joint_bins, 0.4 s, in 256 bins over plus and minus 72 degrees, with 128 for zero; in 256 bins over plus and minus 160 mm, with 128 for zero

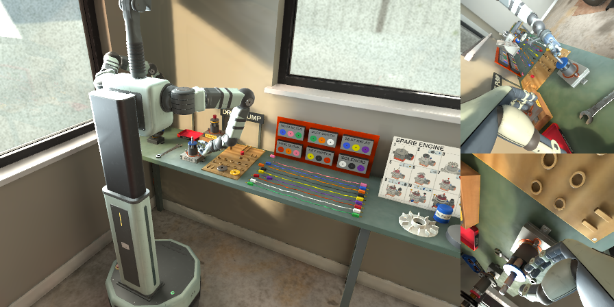R joints 90 34 10 110 -44 -2 70, 384 -84 886, 30 95 9, -3 10 -99, 16, tips 10 15 105, 21 44 106, 5 45 106, -8 36 48. L joints 111 44 54 86 37 -40 -121, 518 194 1012, 1 0 -100, -5 100 0, 81, tips 13 10 103, 18 -89 104, 3 -89 105, -11 -90 102. Torso joints 818. Base. Camera -927 -934 1638, 79 40 -46, 46 -89 2

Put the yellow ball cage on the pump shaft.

139 129 121 134 130 125 121 80 130 131 128 128 142 128 128 139 128 128 126 134 128 128 128 128 128 128 128 255 128 128 128 128 128 128 128 128 128 128 128 128 128 128 128 128
